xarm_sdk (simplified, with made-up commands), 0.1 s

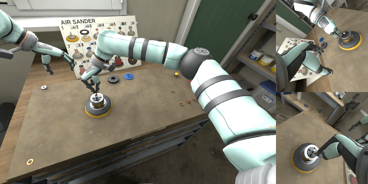R 553 -4 106, -21 -8 -97, 16 98 -11, 0, tips 13 32 105, 14 42 105, 5 38 53. L 649 101 166, 0 0 -100, -17 99 0, 62, tips 12 -2 105, 20 -76 105, 5 -77 106. Base. Head -21 36. Camera 196 -31 476, 60 -29 -74, -35 -93 8
right.set_servo_cartesian([553.4, -4.2, 106.5, -173.4, -11.0, 169.5])
right.set_gripper_position(0)
right.move_thumb(12.7, 31.7, 104.6)
right.move_index(14.1, 42.2, 105.1)
right.move_middle(5.1, 37.8, 53.1)
left.set_servo_cartesian([649.1, 101.2, 165.8, 179.9, -0.2, -170.1])
left.set_gripper_position(654)
left.move_thumb(12.3, -1.7, 104.6)
left.move_index(20.4, -76.0, 105.4)
left.move_middle(5.3, -76.8, 105.7)
base.move(0.0, 0.0, 0.0)
head.move(-21.1, 35.6)

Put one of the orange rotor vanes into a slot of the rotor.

right.set_servo_cartesian([553.9, -3.4, 103.5, -173.6, -11.0, 169.5])
right.move_thumb(15.3, 43.2, 100.7)
right.move_index(14.5, 37.5, 102.9)
right.move_middle(5.1, 37.8, 53.0)
left.set_servo_cartesian([649.1, 101.1, 165.8, 179.9, -0.2, -170.1])
left.set_gripper_position(657)
left.move_index(20.4, -76.2, 105.3)
left.move_middle(5.3, -77.0, 105.7)
base.move(0.0, 0.1, 0.0)
